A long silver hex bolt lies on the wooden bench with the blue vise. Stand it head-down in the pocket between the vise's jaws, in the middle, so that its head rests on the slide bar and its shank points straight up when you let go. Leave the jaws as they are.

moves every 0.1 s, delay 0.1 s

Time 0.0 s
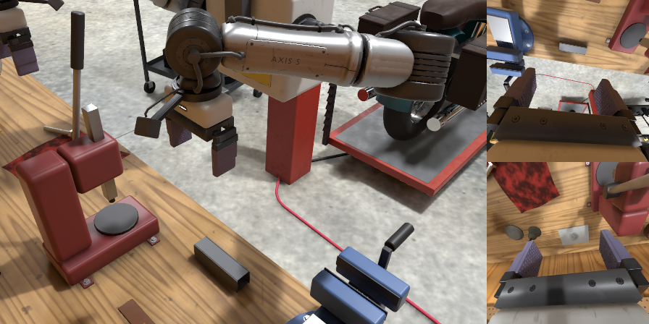C538 R389599451500600500569500428094e395567531 L484607387500600500431500572094e564575400

hold
R499502502500503500500
R498505504500507500500
R496508507500512501500
R494511510499516501500
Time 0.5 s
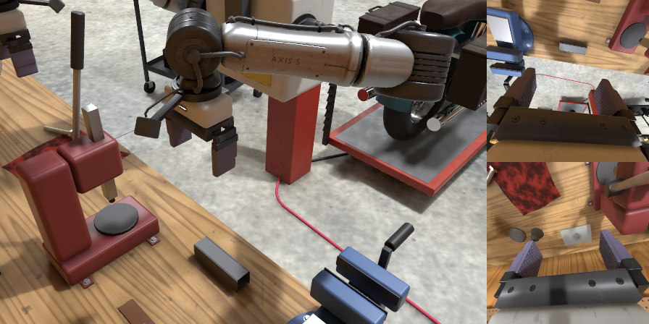C538 R389600452500600500564500423094e395567532 L484607386500600500431500572094e564575400

R493512511499518501500
R493513512499519501500
R493512512500519501500
R493512512500519501500
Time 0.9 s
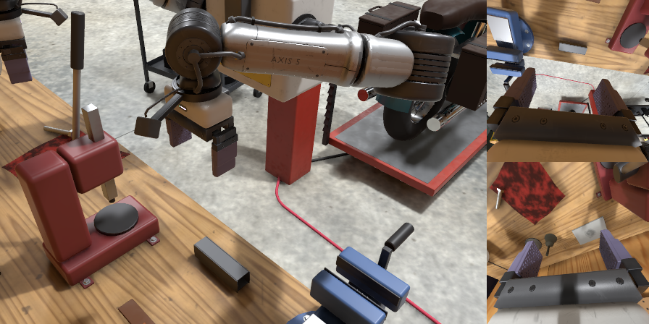C538 R386606457498600499540500408094e391568538 L484607386500600500431500572094e564575400

R493512512499519501500
R493512513499519501500e495499513
R493512513500519500500e497498512
R493511512500519500500
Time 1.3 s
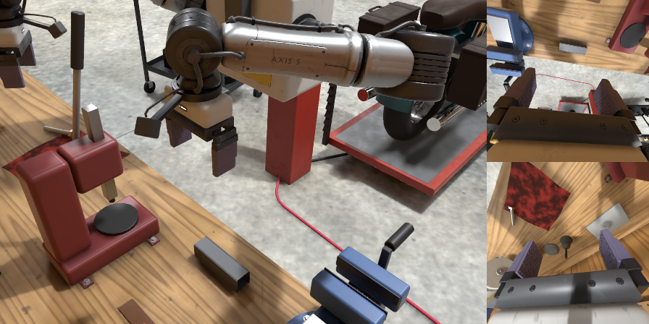C538 R383611463496600499511500401094e389568544 L484607387500600500431500572094e564575400

R493512513500519501500
R493511514500519502500
R493511513501519501500
R492511513501519501500
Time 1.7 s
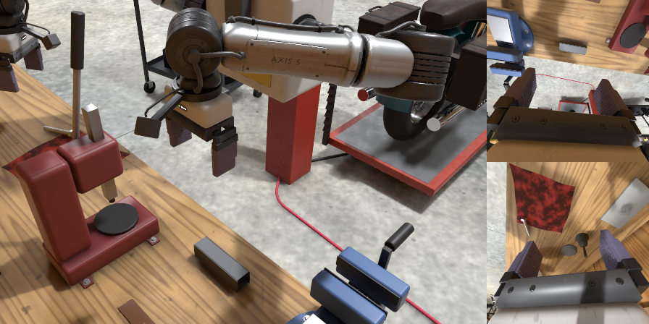C538 R380616469495600501482500402094e387568549 L484607387500600500431500572094e564575400

R492511513500518501500
R493511514500518501500
R493511515500519501500
R493511514501519501500
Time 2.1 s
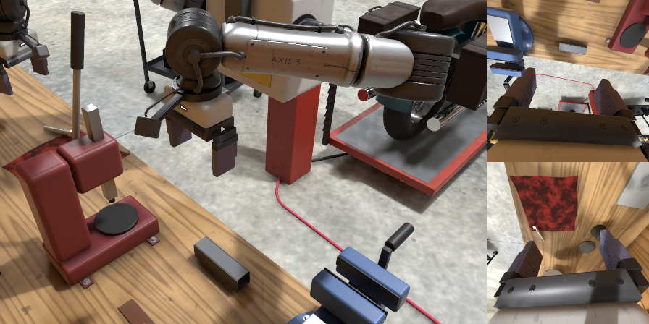C538 R377621475494600503455500411094e385569554 L484607387500600500431500572094e564575400

R492512514501519501500e498499509
R493512514501519501500e499498509
R493511515501519501500
R492511515501519500500
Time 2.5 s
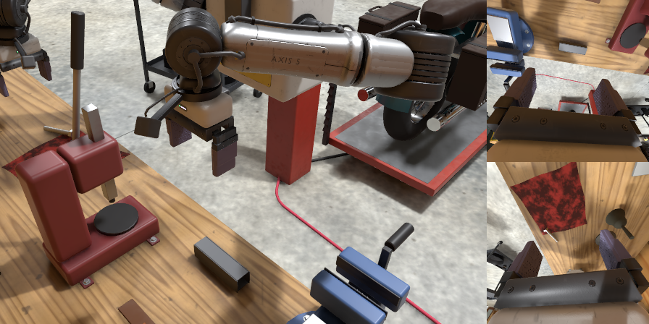C538 R373626481494600506431500428094e385569558 L484607386500600500431500572094e564575400

R492510515500519500500
R493511515501518501500
R493511514501518501500
R493511514501519501500
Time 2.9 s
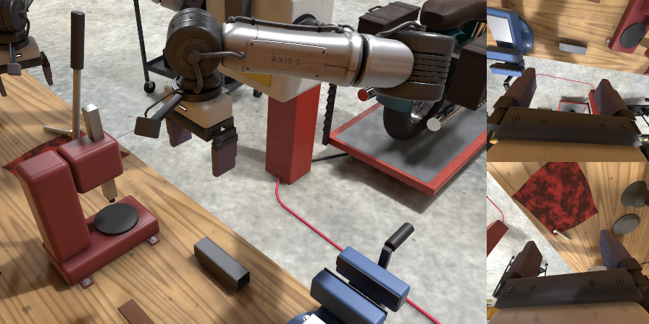C538 R370631488495599509413500451094e383571563 L484607387500600500431500572094e564575400

R492511515501519500500
R493511515501519500500e494512512
R495509512501514500500
R498504505
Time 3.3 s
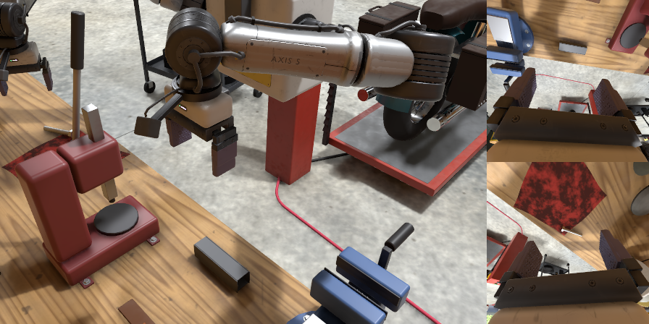C538 R367636494498599511403500477094e382574568 L484607387500600500431500572094e564575400

hold
hold
R499501501500501500500
R497505507501508500500
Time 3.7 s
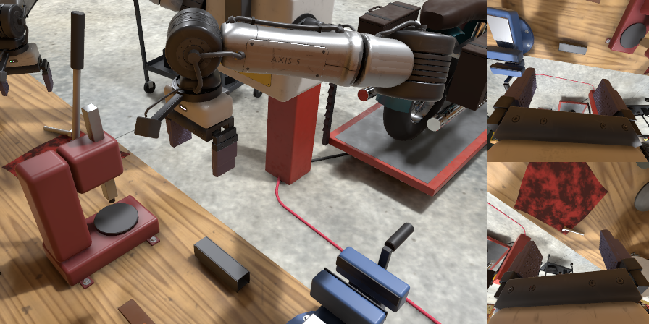C538 R367636495498599512402500480094e381575569 L484607386500600500431500572094e564575400

R494509512501516500500
R493511515501519500500
R493512515501519500500e497510512
R493512515501519500500e495516513
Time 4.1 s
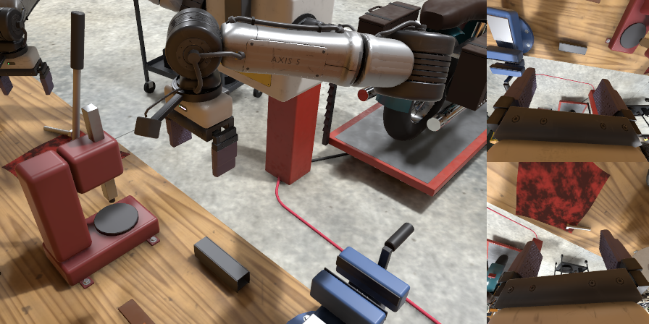C538 R364640500501599513400500503094e381577571 L484607387500600500431500572094e564575400

R493512515501519500500e496513512
R493512515501519500500
R493512515502519500500
R493512515502518500500
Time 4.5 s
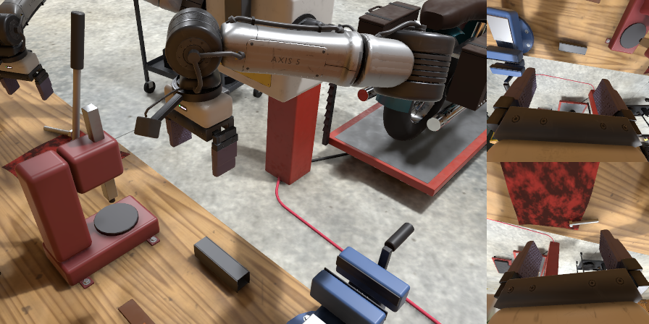C538 R361646507505599514405500532094e379582577 L484607387500600500431500572094e564575400

R493512515501518500500e497515513
R493513515501519499500
R493513515501519499500
R493513514501519500500
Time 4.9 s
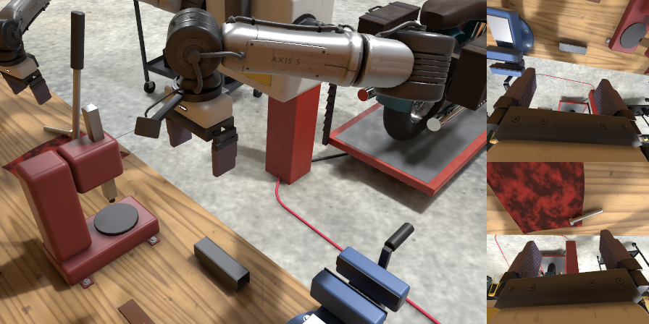C538 R359651513510598514418500557094e378587582 L484607387500600500431500572094e564575400

R493513514501519500500
R493513514501519499500
R493513515500519499500
R494514514500518499500
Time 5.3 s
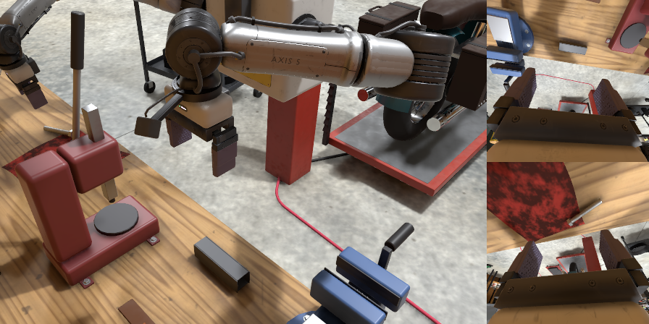C538 R355657520515598512438500579094e378590587 L484607386500600500431500572094e564575400

R494514514501519499460e500515513
R493514513501519499460
R493515514500519499460
R494515514500519499500
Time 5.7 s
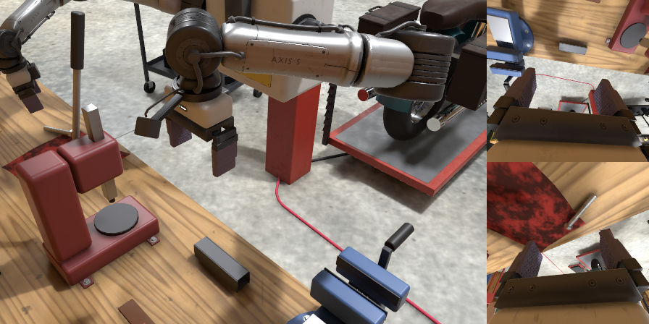C538 R353663526519598507464500593094e378596592 L484607386500600500431500572094e564575400

R494515513500519499460
R494515512500518499462
R493516513500518499500
R493517513500519499500
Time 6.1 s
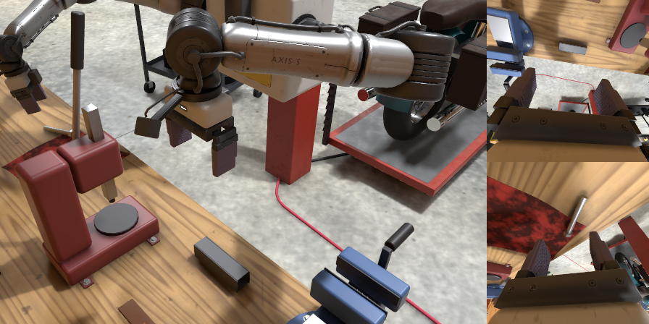C538 R350670532522597501492500600060e379599597 L484607386500600500431500572094e564575400

R494517513500519499500
R494516512500519499500
R494517511500518498500
R495514509500515499500
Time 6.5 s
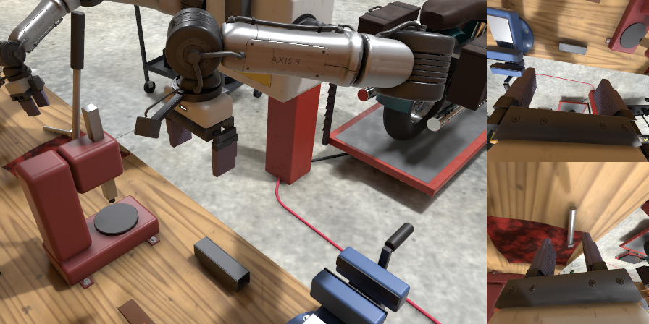C538 R347677537524597495521500598045e380603602 L484607387500600500431500572094e564575400

R496511507500511500500e501501503
R498506504500506500500
hold
hold
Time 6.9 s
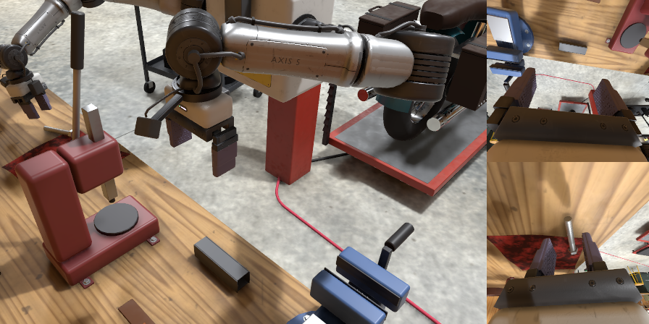C538 R346681540523597491535500594045e381604603 L484607387500600500431500572094e564575400

R504510500500502500500
R508520499500504500500e500512503
R509524498
R507523498
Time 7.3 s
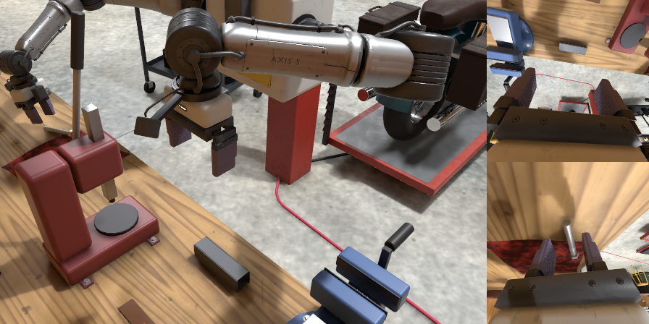C538 R348687539523597491538500593045e381607603 L484607387500600500431500572094e564575400

R504518498
R502513499
R502508499
R501505499
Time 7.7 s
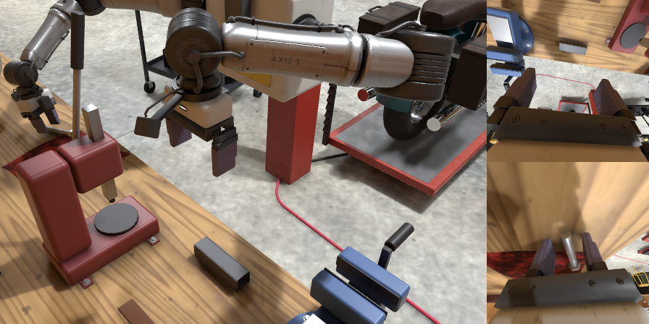C538 R350694539523597491538500593045e380610602 L484607387500600500431500572094e564575400

hold
hold
R500500500500500500460
R500500500500500500460
R500500500500500500460
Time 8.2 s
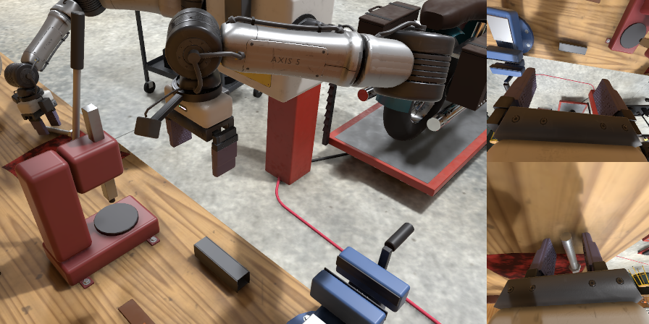C538 R350695539523597491538500593045e380610601 L484607387500600500431500572094e564575400

R501500500500500500460
R501500500500500500467
R500500500
hold
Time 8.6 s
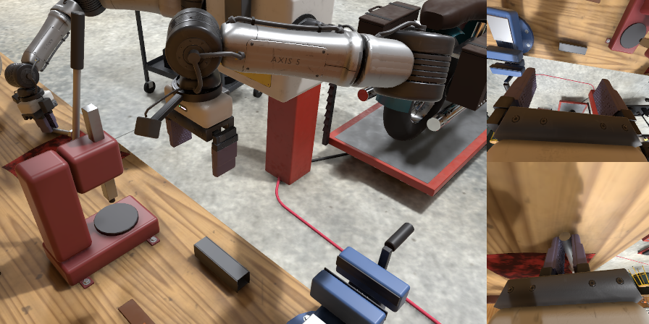C538 R350695539523597491538500593016e380610601 L484607387500600500431500572094e564575400

hold
hold
hold
R500489500
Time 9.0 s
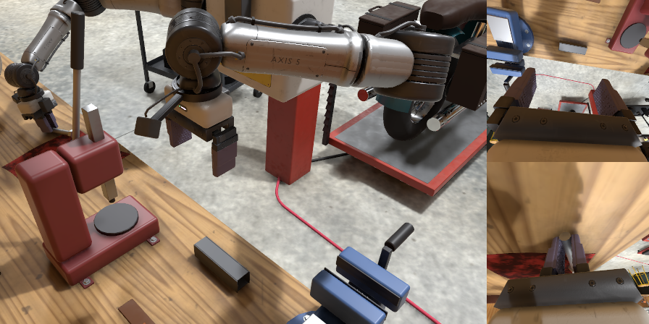C538 R350695539523597491538500593015e380610601 L484607387500600500431500572094e564575400

R501479499500499501500
R505478496500494501500
R510482494501488502500
R515483491501485503500
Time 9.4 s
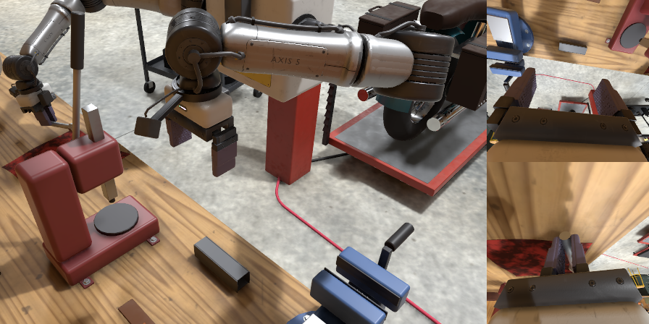C538 R352688538522597492532500595014e381608603 L484607387500600500431500572094e564575400

R517482489501483503500
R518482488501482503500
R519482488500482504500
R520483487500482504500
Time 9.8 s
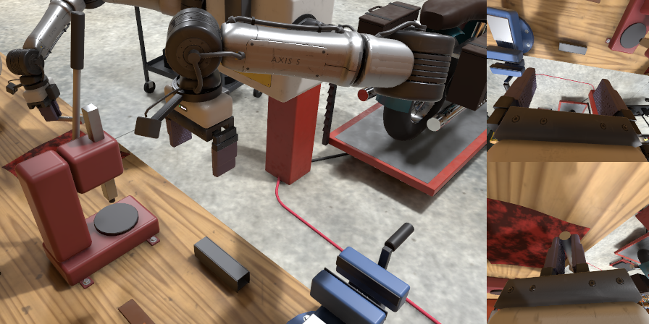C538 R359680533517598499506500600014e381605603 L484607386500600500431500572094e564575400

R520483487500482504500e499491495
R520483486499482504500e499489495
R521484485499482504500
R522485485499482503500
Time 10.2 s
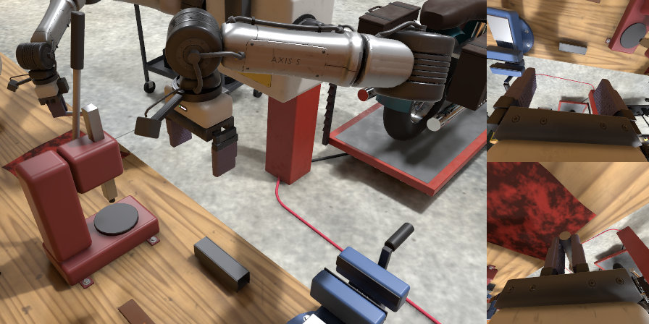C538 R368673527510599502478500598014e380601602 L484607387500600500431500572094e564575400

R523485485498482503500
R524485484498482504500
R524485483498482505500
R525485482497483504500
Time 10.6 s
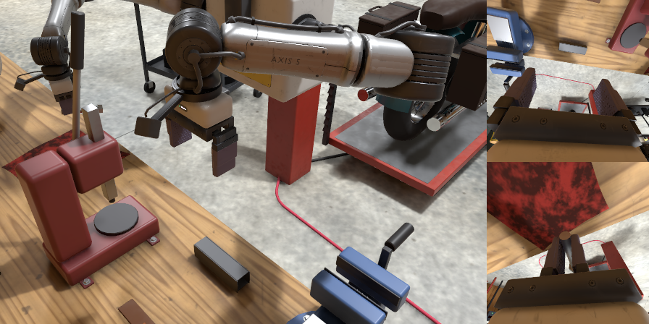C538 R379667520502600502452500588014e380598598 L484607387500600500431500572094e564575400

R526486482497483504500e498489485
R527486482496482504500
R528486482496482503500
R529487481496483503500
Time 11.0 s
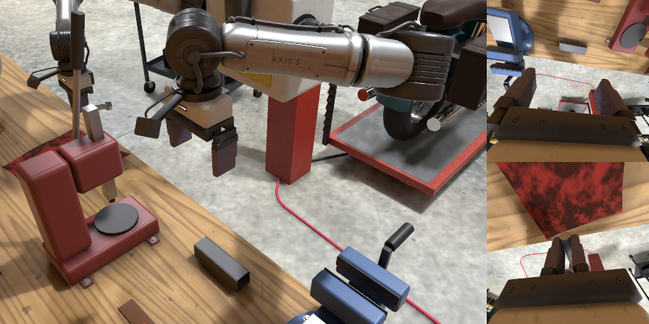C538 R390661511496600496430500571014e379594592 L484607386500600500431500572094e564575400

R529487480495483504500
R530488480495482503500
R531488480495483503500e499489478
R532488479494483503500e500488476
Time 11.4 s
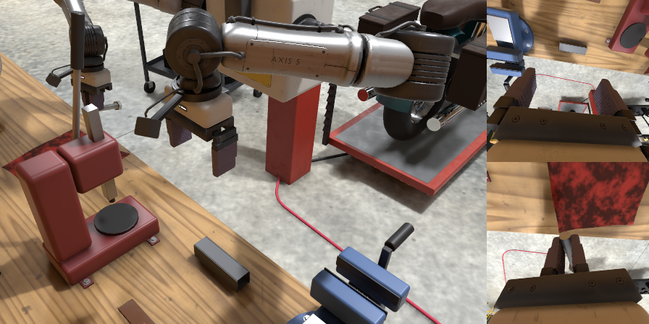C538 R403655503492599487414500550014e378591584 L484607387500600500431500572094e564575400

R533488479494483502500e501490475
R535489479493483502500e501491475
R535489478493483502500
R536489478493483501500
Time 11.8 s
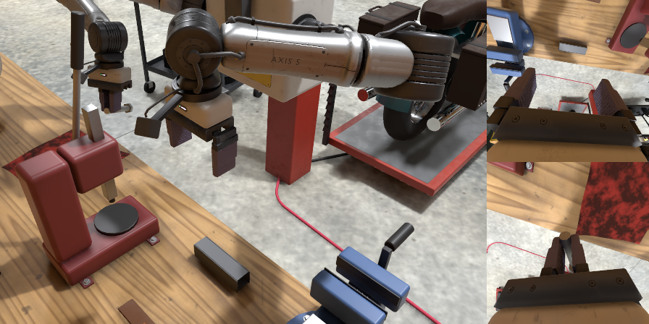C538 R418650493493597475404499526014e378587572 L484607387500600500431500572094e564575400

R537489478492483500500
R539490478492483500500e505494470
R539490478492483500500e508493467
R540489478491484500500e508496468
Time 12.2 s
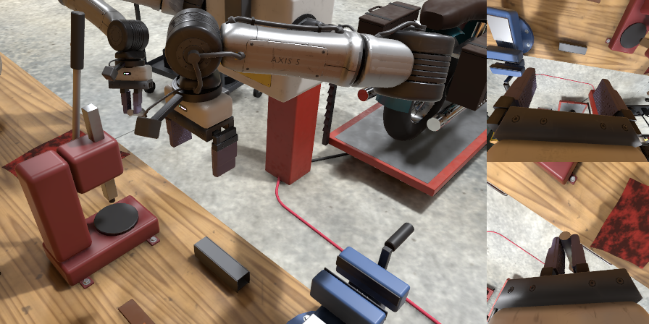C538 R435646483500593463400500501014e379584559 L484607387500600500431500572094e564575400

R541490478491484499500e508499468
R542490478491483498500e509501468
R543490478491484497500e510501468
R544490479491484497500e512502467
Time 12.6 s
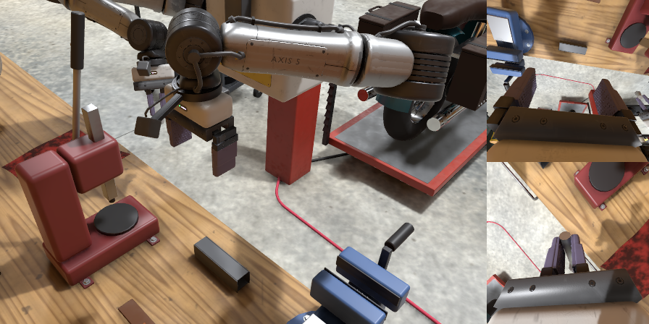C538 R453642473512587452403500476014e383583544 L484607387500600500431500572094e564575400

R545490479491484496500e513504468
R545490480491485495500e513507469
R546490481490485495500e514509469
R546489481490485494500e515510470
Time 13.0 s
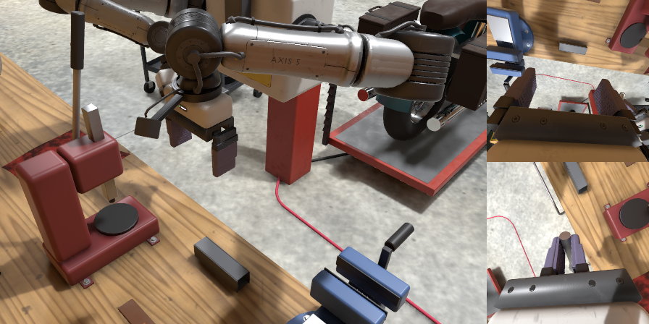C538 R473637464529578445411500453014e388585530 L484607387500600500431500572094e564575400

R547490481490485493500e517512470
R548489482490486493500e518513470
R548489484491486492500e519516471
R548489485491487491500e521516472
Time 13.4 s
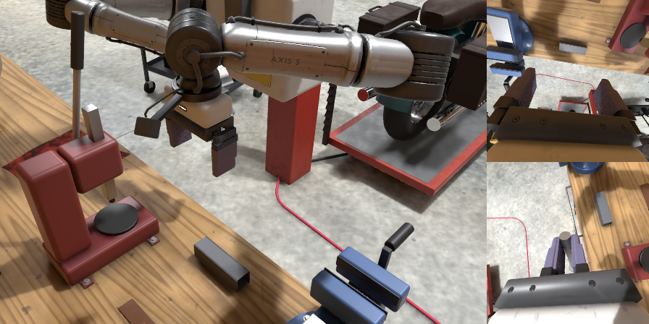C538 R494633456549566443424500435014e396590516 L484607387500600500431500572094e564575400

R547489486491487491500
R540490489493489492500
R529492492495493493500
R514496495497497496500
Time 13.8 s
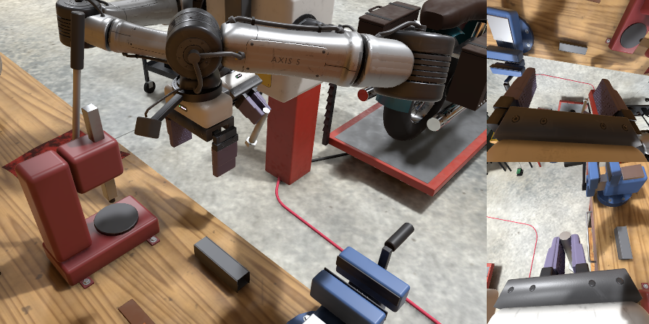C538 R513629450566553446437500422014e405597504 L484607386500600500431500572094e564575400

R504499498
hold
hold
hold
B500505496
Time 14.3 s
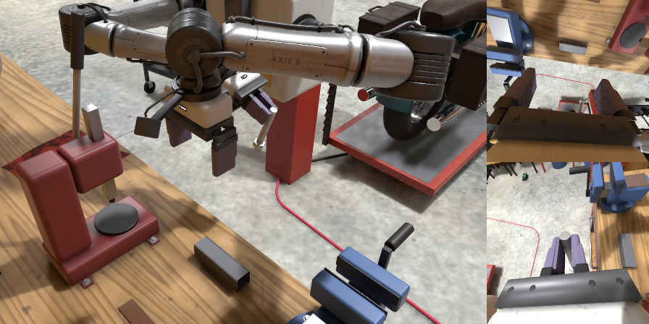C538 R516628449568550447438500421014e407600502 L484607387500600500431500572094e564575400

B500515488
B500526479
B499536472
R501499499 B498545465
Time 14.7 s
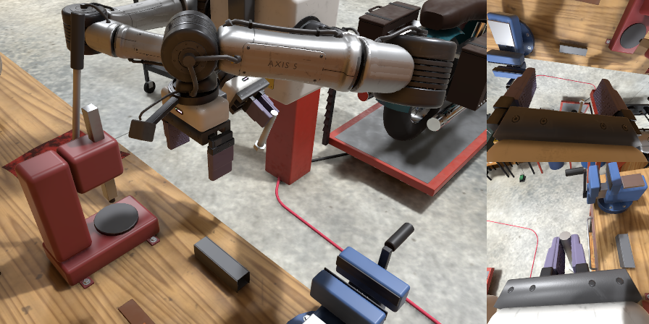C538 R516628445566550444436500424014e410600501 L483607384500600500433500575094e563575394

B497552459
B494558454
B492563451
B490565449
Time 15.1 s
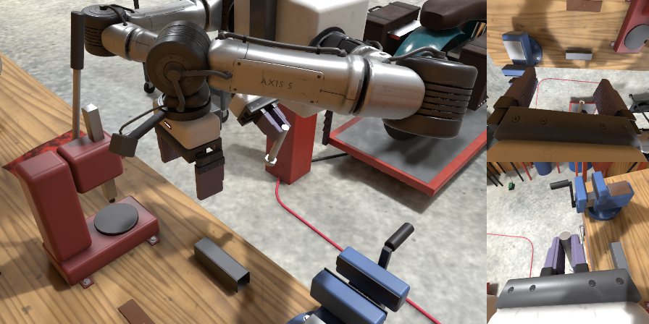C538 R521628430559550437427500432014e423600499 L481607373500600500443500582094e561575374

B487565449
B484563449
B483559451
B483553456
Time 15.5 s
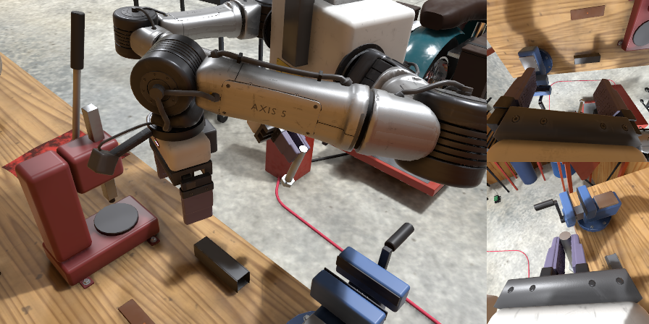C538 R529628413548550428417500444014e442600496 L480607363500600500457500590094e559575351

B482547461
B484539466
B487530473
B490520482
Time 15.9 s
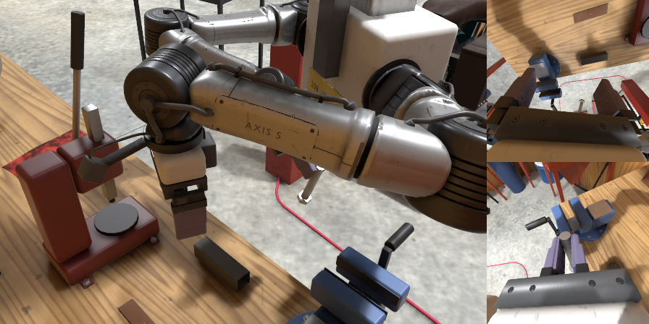C538 R535628400539550423411500455014e458600494 L480607357500600500468500595094e557575336

B494511490
hold
hold
hold
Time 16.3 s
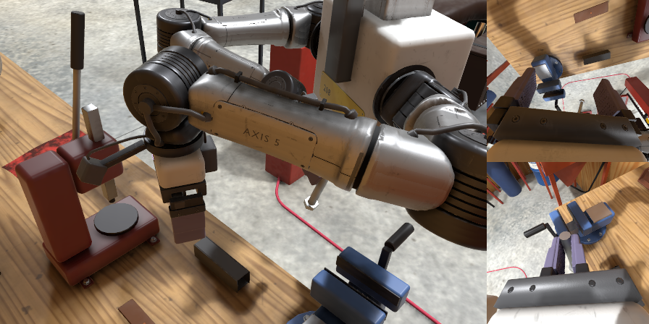C538 R536628397536550421409500458014e464600494 L480607356500600500472500596094e556575332

hold
hold
hold
hold
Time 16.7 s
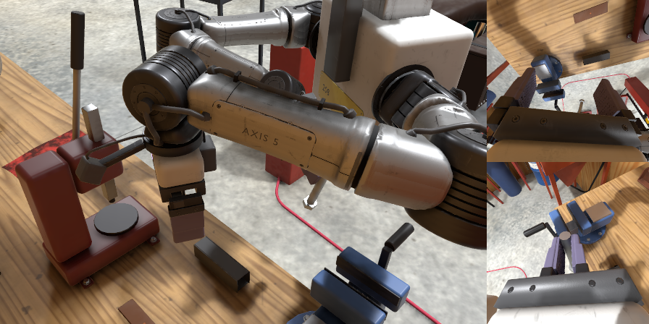C538 R536628398536550421409500458014e464600494 L480607356500600500472500596094e556575332

R503499491497501499500
R507499480493503497500
R512500469490504495500
R515501463489505495500e516546472
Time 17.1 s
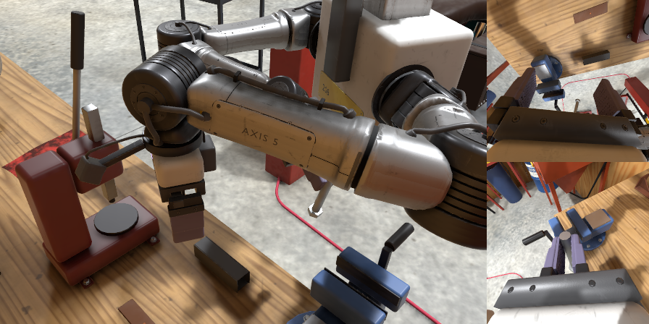C538 R538628392535544417408500461014e465606490 L480607356500600500472500596094e556575332

R516502462488505495500e522545470
R517503463488505495500
R518507468490504496500
R517509474492503497500
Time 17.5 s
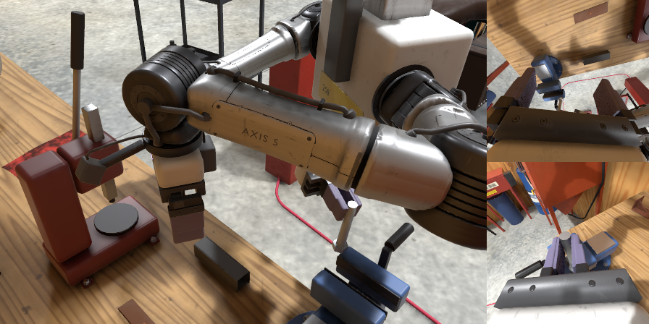C538 R545629375532526409406500467014e473626478 L480607356500600500472500596094e556575332

R514513481495502498500
R510517487e521531492
R507522492e519534499
R504524496e517533503
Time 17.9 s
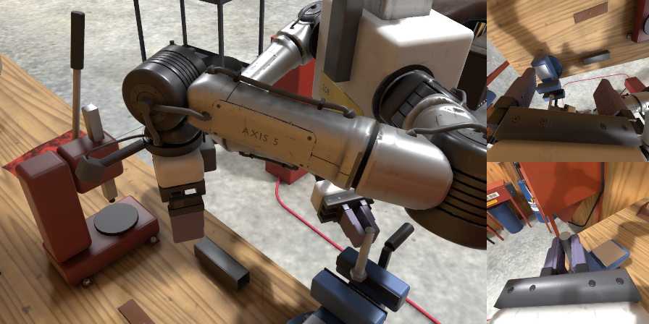C538 R550636367530520407405500470014e484642471 L480607356500600500472500596094e556575332

R502524499e514531507
R500523500e513529508
R500519500e511523508
R500515500e509517506
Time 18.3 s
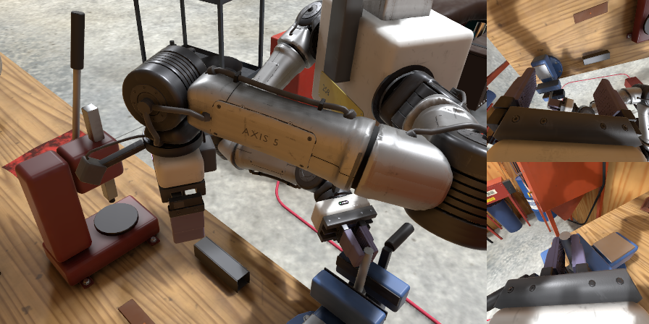C538 R551646366530520407405500470014e490656474 L480607356500600500472500596094e556575332

R500510500e507512504
R500506500e506510503
R500503500
R500503500
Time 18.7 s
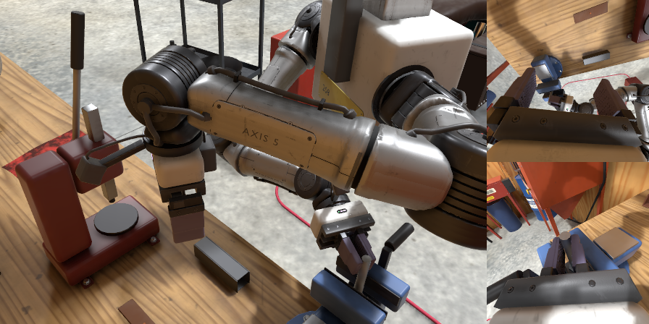C538 R551650366530520407405500469014e494662476 L480607356500600500472500596094e556575332

hold
hold
R500503499501500500519
hold
